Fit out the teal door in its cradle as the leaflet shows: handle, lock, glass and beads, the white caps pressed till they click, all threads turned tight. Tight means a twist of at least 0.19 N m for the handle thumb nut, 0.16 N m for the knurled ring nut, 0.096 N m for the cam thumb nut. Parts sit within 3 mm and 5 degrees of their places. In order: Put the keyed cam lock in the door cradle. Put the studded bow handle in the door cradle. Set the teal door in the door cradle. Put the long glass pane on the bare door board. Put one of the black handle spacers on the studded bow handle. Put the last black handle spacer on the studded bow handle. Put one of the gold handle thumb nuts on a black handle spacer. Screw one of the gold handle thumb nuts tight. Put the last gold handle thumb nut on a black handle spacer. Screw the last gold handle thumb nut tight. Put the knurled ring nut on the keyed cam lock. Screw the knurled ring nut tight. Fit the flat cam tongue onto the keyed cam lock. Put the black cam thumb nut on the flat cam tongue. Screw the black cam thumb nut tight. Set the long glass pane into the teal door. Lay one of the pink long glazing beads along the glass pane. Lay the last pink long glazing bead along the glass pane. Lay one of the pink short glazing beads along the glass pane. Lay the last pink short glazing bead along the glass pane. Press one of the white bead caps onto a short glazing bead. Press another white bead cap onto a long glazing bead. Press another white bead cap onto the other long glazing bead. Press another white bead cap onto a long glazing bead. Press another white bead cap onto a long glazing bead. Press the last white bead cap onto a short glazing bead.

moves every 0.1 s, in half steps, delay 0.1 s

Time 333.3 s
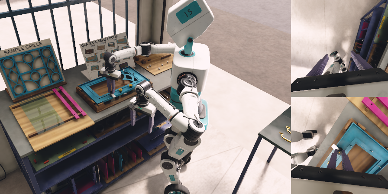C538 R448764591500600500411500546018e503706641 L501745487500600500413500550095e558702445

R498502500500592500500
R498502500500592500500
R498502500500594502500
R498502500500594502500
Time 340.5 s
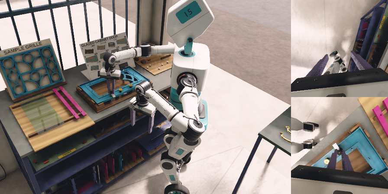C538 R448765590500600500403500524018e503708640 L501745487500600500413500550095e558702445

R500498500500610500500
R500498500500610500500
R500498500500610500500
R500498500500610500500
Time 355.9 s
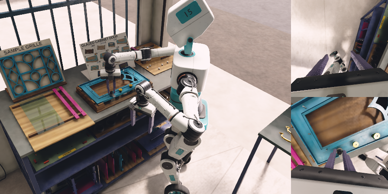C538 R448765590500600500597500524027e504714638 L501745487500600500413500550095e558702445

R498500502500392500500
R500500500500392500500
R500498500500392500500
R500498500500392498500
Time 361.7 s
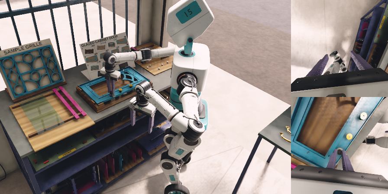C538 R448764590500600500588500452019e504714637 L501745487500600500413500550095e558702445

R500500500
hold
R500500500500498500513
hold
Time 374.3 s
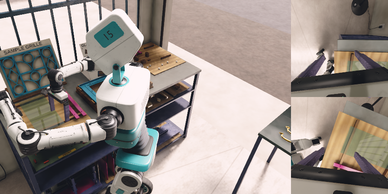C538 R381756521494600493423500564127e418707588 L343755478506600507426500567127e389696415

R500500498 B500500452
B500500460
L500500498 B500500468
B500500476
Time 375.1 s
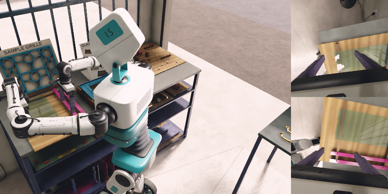C538 R387756539493600495436500577127e437707600 L342755504507600505439500579127e375697436

hold
hold
hold
hold
R481506508 L488508513
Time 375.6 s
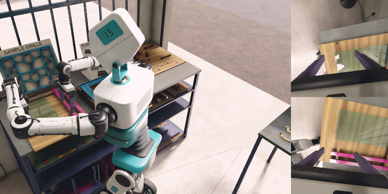C538 R387756539493600495436500577127e436707600 L342755504507600506439500579127e375697435

R464516515 L477518527
R453536520 L472538532
R453552518500498500500 L471554530500498500500
R464560513 L480562522
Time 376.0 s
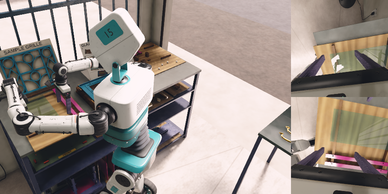C538 R379761542494600495436500577127e435709598 L337761509508600505439500579127e374698442

R479564508 L489560515
R489552504 L493550507
R496536501 L498534502
R498518498 L500516500
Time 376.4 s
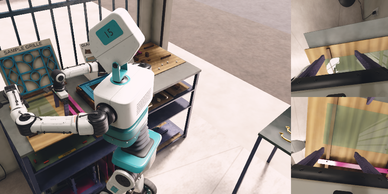C538 R374773544494600495435500576127e435715596 L335773512508600506438500579127e373704447

R500506500 L500506500
hold
hold
hold
R500504500 L502504500
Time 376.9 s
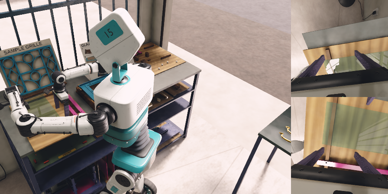C538 R374775544493600495435500576127e435716596 L335775512507600506438500579127e373706447

R500510500 L502512500
R500516500 L502516498
R500516500498500500500 L500516500
R500514498 L502514502
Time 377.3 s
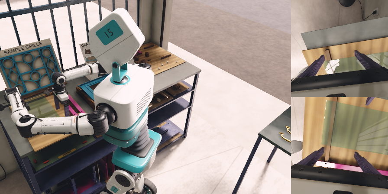C538 R374777544493600495435500576127e436717596 L335777512507600506438500579127e373707447

R497510496 L505510503e500496500
R495504495 L505504503
R493500495 L505500505500500502500
R493500493 L507500507
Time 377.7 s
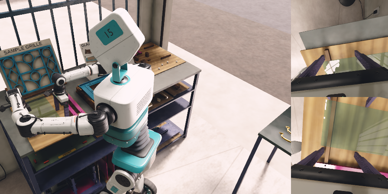C538 R374779543493600494435500576127e436718596 L336779513507600506438500578127e373707447

R492500491 L509500506
R490500492 L512500508
R485500489500498502500 L515500513
R483500485 L520500516
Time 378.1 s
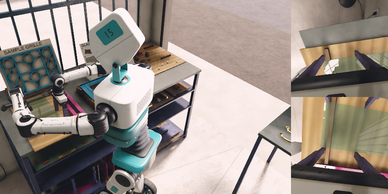C538 R373779542494600495437500577127e435718594 L336779513505600505437499577127e373706446

R478500482 L525500522
R478500480
hold
hold
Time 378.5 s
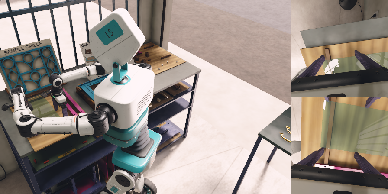C538 R372779542497600497436500577127e433717591 L336779513503600503436499577127e373706447

hold
hold
R480484482 L527484525
R480468482 L527468525
R485452485e500476508 L530456529
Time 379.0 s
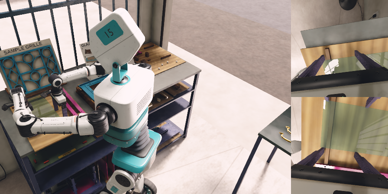C538 R372779542497600497436500577127e433717591 L336778513503600503436500577127e373706446

R492444489e503472516 L537452533
R495438495 L540446539
R498434498 L543442542507506493500
R501436506494494511500 L550440545507502493500
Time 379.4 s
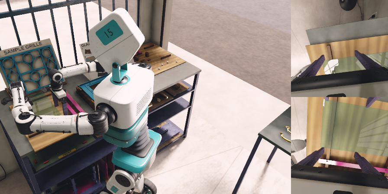C538 R374769544498600497436501577127e433712593 L338769514503600502436500577127e373702447

R504442511494490511500 L558446547509498492500
R505460515494486511500 L563466549509494492500
R504476518494482509500 L564484546509490492500
R504486522494478509500 L569492549511486492500e501496504
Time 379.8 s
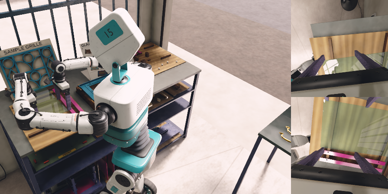C538 R378760551497600496432501573127e437708600 L344759519502600502432500573127e373697449

R507490527494474509500 L572494553511482492500
R510490529494472509500e530498539 L575494556511480494500
R507490527494472509500e529496535 L575492558511480496500
R507492527494472509500e531500535 L573494559511480496500
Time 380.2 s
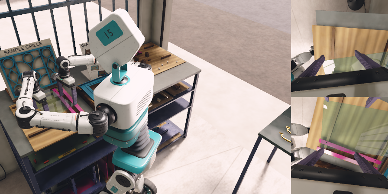C538 R383759561499600496420501561127e442708608 L355759524503600502420501561127e373696451

R507494525491472508500e531500533 L571494561511480496500
R507492525491470508500e531500531 L570494564513478495500
R507492525491470508500e530506527 L568492566513478495500
R506492521491470508500e527504523 L564492567514478497500
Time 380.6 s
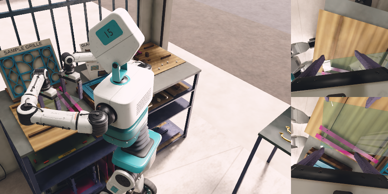C538 R387759573499600495410501544127e450708616 L366759531502600502410501545127e374695455

R504494518493472505500 L560490565514480497500
R500494498493480505500 L541490553514488497500
L522490538
R492492469
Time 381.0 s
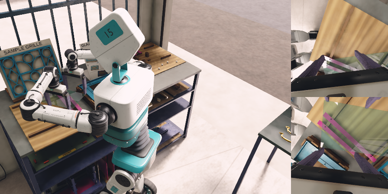C538 R390759583500600496405501530127e454708620 L375759538502600502405501530127e374695461

hold
R492494471489492506500 L515490532512500500500
R498494488489484506500 L532490547512492500500
R504494507489474506500 L549490564514482499500
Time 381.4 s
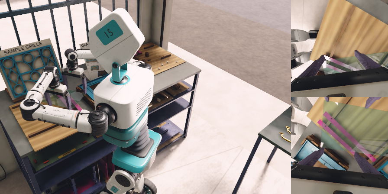C538 R390759583500600496404501529127e455708620 L376759538502600502404501529127e374695461

R505494517489468506500 L555490573514476499500
R503496516491468504500 L553490573514476499500
R503496514491468504500 L549490574515476501500
R503496514491468504500 L550490576515476501500
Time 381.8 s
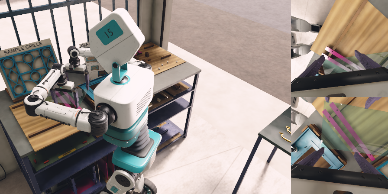C538 R391759593500600495401501513127e459708623 L385759546501600503401501513127e376695470

R505496513490468502500 L546490578513476502500
R504496511490468502500 L544490577513476504500
R502496510490466502500 L540490578515474503500e524486550
R502496508490466500500 L536488578515474503500e526486550
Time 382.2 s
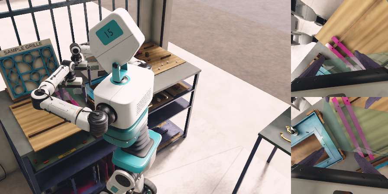C538 R393758603501600496400501494127e463707626 L395759556501600502400501494127e380694481

R503498505490468500500 L532488579515474505500
R503498505490468500500 L528490578515476505500
R504500501487470498500 L523490575513478505500
R503500495487472498500 L518490570513480505500
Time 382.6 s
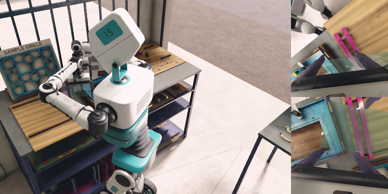C538 R393758612501600497403500475127e464706627 L404759567500600503403501475127e386693492

R504500491489476498500 L511490563514484507500
R505498485489478498500 L505490556514486507500
R506500478489482496500 L500490549514490507500
R505500476489486496500 L494490542514494507500
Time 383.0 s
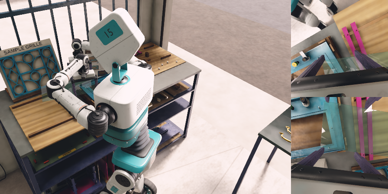C538 R392758618502600497407500463127e464706627 L410759575500600502407501463127e392693500

R506502470489488496500 L489490535
hold
L485490527512500508500
hold
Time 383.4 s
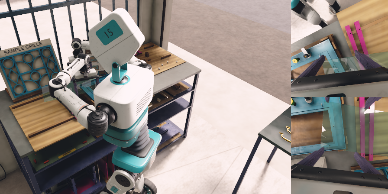C538 R392758620502600497409500459127e464706627 L411759577500600503409501459127e393693502

hold
B500500501
B500500507
B500500519
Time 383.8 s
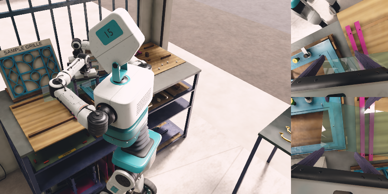C538 R391758619502600497409500458127e464706627 L411759577500600502409501459127e394693502

B500500533
L480492524 B500500546
R507500462 B500500557
B500500565
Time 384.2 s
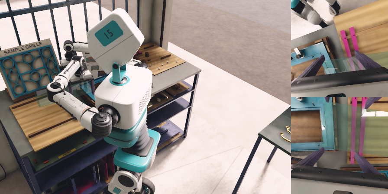C538 R379758608502600497414500449127e452706624 L403759567499600502414501449127e394693493

L480490522 B500500570
B500500573
L478490521 B500500574
B500500571
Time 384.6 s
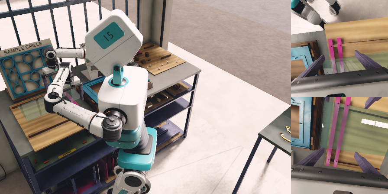C538 R358758581503600498427500431127e427706613 L390759547499600502427501431127e397693473

B500500565
B500500558
B500500548
R525502475 L473490518 B500500536
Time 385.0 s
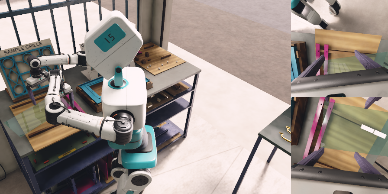C538 R344758555503600498442501419127e405706599 L382759527499600502442501419127e404693456

R526502476 B500500522
R526502478 L473490518 B500500509
R527502480
hold
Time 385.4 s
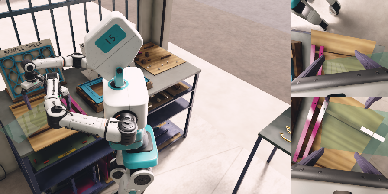C538 R341758547503600499446501416127e398706592 L381759522498600502446501416127e408694450

hold
hold
hold
B500500507
B500500520
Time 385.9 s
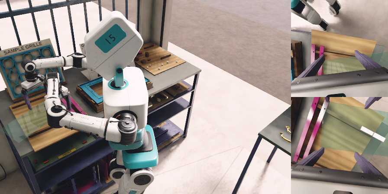C538 R342758547503600498446500416127e398706593 L381759522498600502446501416127e407693450

R525502473 B500500534
B500500546
R527502472 B500500557
L471490508 B500500565
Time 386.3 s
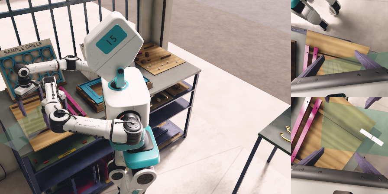C538 R337758530503600499456500410127e390706584 L379759510498600502456501410127e412693443

B500500570
B500500573
R531500482 B500500573
B500500570
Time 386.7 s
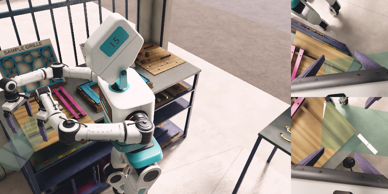C538 R334758497504600500477500403127e374706561 L379759486498600501477501403127e426693428

B500500564
B500500555
B500500544
R535502493 L467492500 B500500532
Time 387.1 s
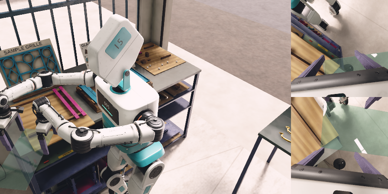C538 R337758468503600500495501400127e364706538 L384759466498600501495501400127e441693417

R534502495 L467492500 B500500519
hold
R534502497
L469490498
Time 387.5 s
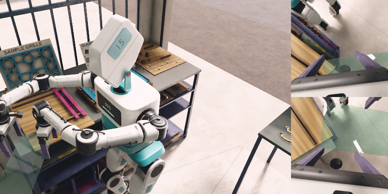C538 R339758461503600501500501400127e362706530 L385759461498600501500501400127e447694414

hold
hold
B499500500
B494500500
B485500500
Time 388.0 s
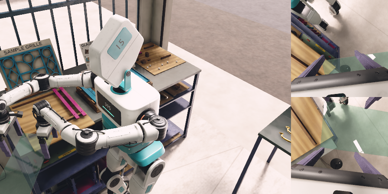C538 R339758462503600500500500400127e362706531 L385759461498600501500501400127e446693415

B475500500
B467500500
B459500500
B452500500
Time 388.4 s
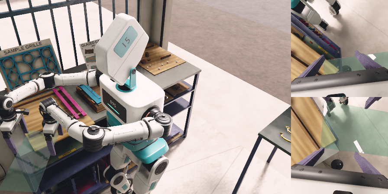C538 R346758468504600500500500400127e370706537 L393759468498600501499501400127e454693421

B446500499
B441500499
B437500500
B434500500
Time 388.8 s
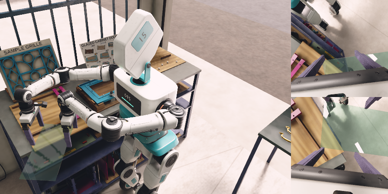C538 R364758483504600500499500400127e387706552 L410759483498600501499501400127e471693436

B432500500
B431500499
B431500499
B432500500
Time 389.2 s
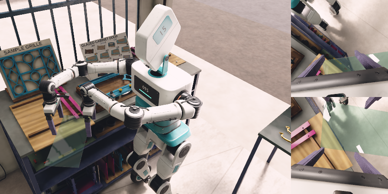C538 R386758503503600500499500400127e410706571 L433759502498600501499501400127e494693455

B435500500
B439500500
B444500499
B449500500
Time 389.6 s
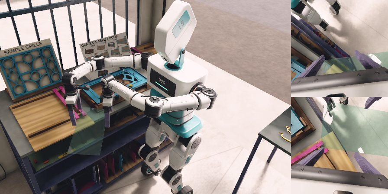C538 R408758521503600500499500400127e432706590 L455759521497600501499501400127e516693474

B456500500
B463500500
B471500499
B480500500
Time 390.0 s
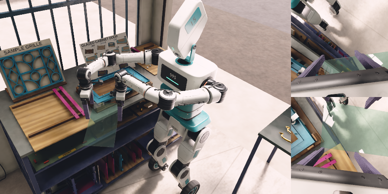C538 R424758534503600500499500400127e447706603 L471759534497600501499501400127e531693487

B489500500
B496500499
B500500492
B500500482
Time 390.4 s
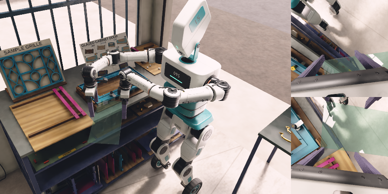C538 R428758538503600500499500400127e452706607 L475759538497600501499501400127e535693490

B500500471
R536500495 L469490500499502515500 B500500461
R534500495498494488500 B500500452
L467492500 B499500444
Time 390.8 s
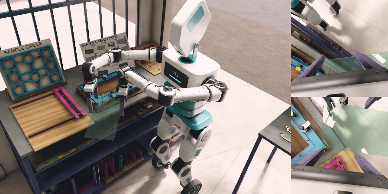C538 R425758550503600500491500400127e455706617 L472759546497600501491501400127e528693494

B499500437
L470490504 B500500431
B500500426
R531502484 B500500423
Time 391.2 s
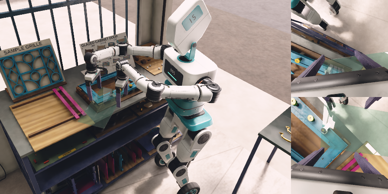C538 R424758580503600500472500404127e465706640 L468759567498600502472501404127e514694505

B500500421
B500500421
B500500423
L472490512 B500500426
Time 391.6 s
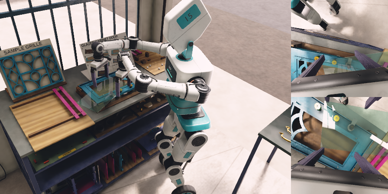C538 R429758616503600499450500413127e484706665 L470759593498600502450501413127e499694522

B500500430
B500500436
B500500443
B500500450
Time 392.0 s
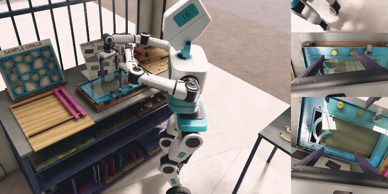C538 R441758647503600498433500426127e505706683 L476759615498600502433501426127e490694540

L475490517 B500500459
R518502468 B500500469
B500500480
R515502464 B500500490
